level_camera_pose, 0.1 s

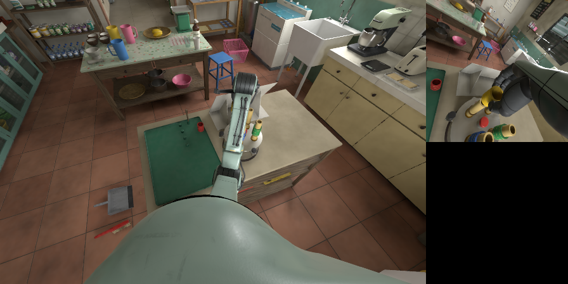R 116 532 621, 2 99 12, 19 -12 97, 34, tips 19 29 149, 31 82 150, 8 81 150, -13 52 67. Base. Head -9 54. Camera 1653, 0 81 59, 100 0 0
R529633405502599512519488597034t500500500i500500500m500500500r500500500 B500500500 E500500

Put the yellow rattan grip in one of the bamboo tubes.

R529635405502599512519488597019t503531491i497484496m500485494r500501501
